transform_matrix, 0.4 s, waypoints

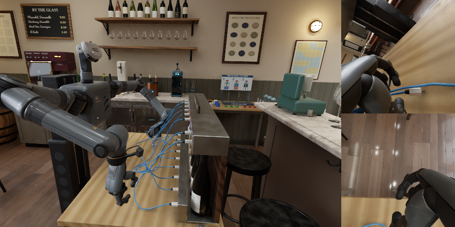R 425 -462 179, 34 49 -80, -41 -69 -60, 12, tips 17 26 108, 26 66 109, 6 44 75, -13 40 66. L 400 260 65, 8 -38 -92, 85 51 -14, 11, tips 17 -27 108, 26 -66 109, 6 -44 75, -13 -40 67. Base. Camera 601 -997 636, -7 96 -28, 100 8 2
right matrix: 0.847 -0.406 0.343 0.425 -0.530 -0.689 0.494 -0.462 0.036 -0.600 -0.799 0.179; gripper: 0.012; thumb: 0.017 0.026 0.108; index: 0.026 0.066 0.109; middle: 0.006 0.044 0.075; ring: -0.013 0.040 0.066
left matrix: -0.523 0.848 0.081 0.400 0.771 0.511 -0.380 0.260 -0.364 -0.136 -0.922 0.065; gripper: 0.011; thumb: 0.017 -0.027 0.108; index: 0.026 -0.066 0.109; middle: 0.006 -0.044 0.075; ring: -0.013 -0.040 0.067
base: 0.000 0.000 0.000

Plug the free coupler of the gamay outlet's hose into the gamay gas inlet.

right thumb: 0.018 0.026 0.108; index: 0.026 0.066 0.108; middle: 0.006 0.044 0.074; ring: -0.013 0.041 0.066
left matrix: -0.543 0.835 0.091 0.396 0.757 0.533 -0.377 0.261 -0.364 -0.136 -0.922 0.052; gripper: 0.005; thumb: 0.017 -0.031 0.108; index: 0.026 -0.061 0.109
